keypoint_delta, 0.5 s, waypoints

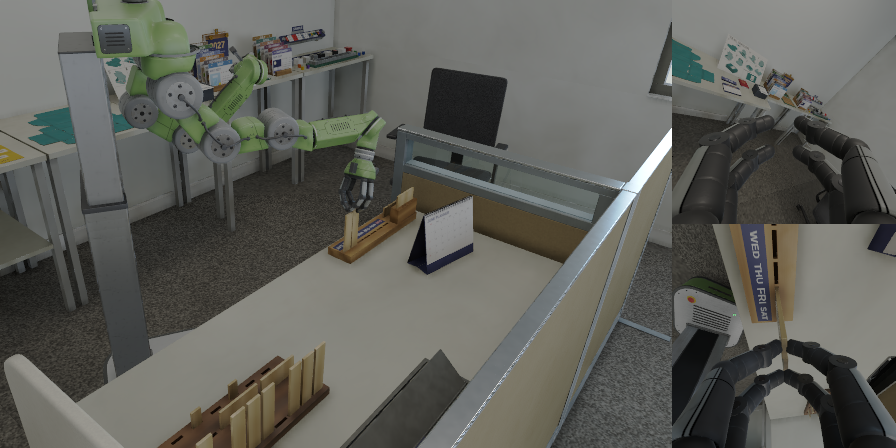R 81 769 1499, -18 91 -38, 80 -10 -59, 0, tips 19 -7 146, 18 9 146, -18 5 146, -18 -5 146. L -325 488 2070, -28 15 95, 75 -58 31, 20, tips 19 18 147, 18 -18 147, -18 -18 147, -18 18 147. Base. Camera 939, 2 48 88, 100 -4 0

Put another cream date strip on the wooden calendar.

R500504500504499497497500503t500517491i500475486m500476486r500523486 L500500499504497502497502500i500500500m500499500r500501500 B501500500
